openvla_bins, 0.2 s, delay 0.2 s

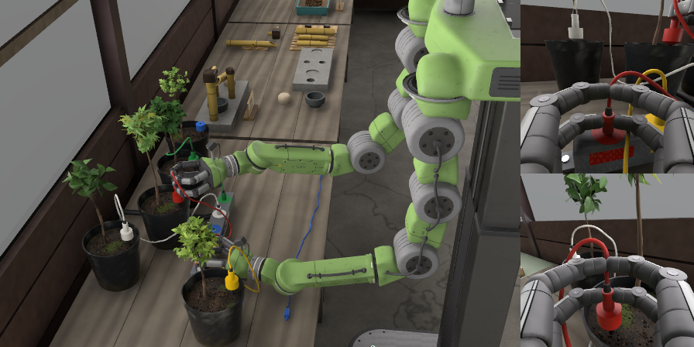R -233 26 1674, -90 28 -34, -44 -44 78, 0, tips 18 -6 132, 18 5 132, -18 11 130, -18 -11 130. L -159 205 1622, -93 -19 32, 37 -53 76, 0, tips 18 8 131, 18 -3 133, -18 -9 131, -18 13 131. Base. Camera 1969, -4 -83 -56

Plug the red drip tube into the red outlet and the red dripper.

128 130 130 128 128 128 1 128 128 128 128 128 128 128 128 128 128 128 128 128 131 130 128 128 128 0 128 128 128 128 128 128 128 128 128 128 128 128 128 128 128
